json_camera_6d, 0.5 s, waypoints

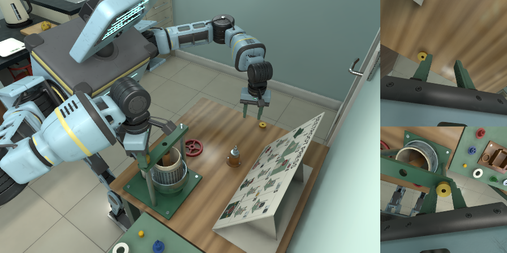R -125 86 718, 3 73 69, -3 69 -73, 28. L 256 -46 1088, 3 72 70, -97 -14 18, 47. Base. Camera 1578, -3 -72 -69
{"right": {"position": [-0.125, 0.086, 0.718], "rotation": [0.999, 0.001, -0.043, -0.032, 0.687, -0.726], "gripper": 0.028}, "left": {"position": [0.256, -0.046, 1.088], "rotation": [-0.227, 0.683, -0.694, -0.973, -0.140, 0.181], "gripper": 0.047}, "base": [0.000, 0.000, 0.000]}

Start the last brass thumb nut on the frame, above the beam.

{"right": {"position": [-0.124, 0.087, 0.718], "rotation": [0.999, 0.001, -0.043, -0.032, 0.688, -0.725], "gripper": 0.000}, "left": {"position": [0.318, -0.030, 1.132], "rotation": [-0.022, 0.695, -0.719, -0.999, 0.006, 0.036], "gripper": 0.047}, "base": [0.000, 0.000, 0.000]}
